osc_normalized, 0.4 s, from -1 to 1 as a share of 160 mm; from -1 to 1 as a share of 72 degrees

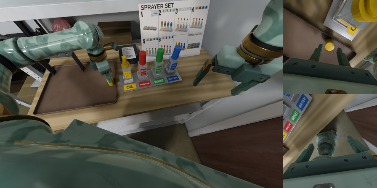R 398 -156 201, -1 0 -100, 0 -100 0, 110. L 415 291 69, -1 -1 -100, -69 -73 1, 47. Base. Head 18 60. Camera 154 21 457, 48 15 -87, 31 -95 0

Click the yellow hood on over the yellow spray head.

[0.000, 0.000, 0.000, 0.000, 0.000, 0.000, -1.00, 0.004, 0.000, -0.148, 0.000, 0.000, 0.000, 0.14, 0.000, 0.000, 0.000, 0.000, 0.000]
